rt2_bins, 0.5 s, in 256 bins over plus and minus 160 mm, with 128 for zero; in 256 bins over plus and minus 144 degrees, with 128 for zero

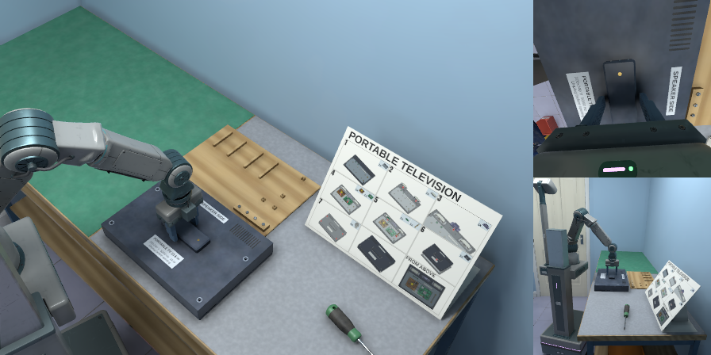R -82 -451 75, 0 0 -100, 26 -96 0, 62. Base. Camera -960 -157 1286, 56 -35 -75, -53 -85 -1

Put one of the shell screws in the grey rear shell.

0 128 128 197 128 128 128 112 128 128 128
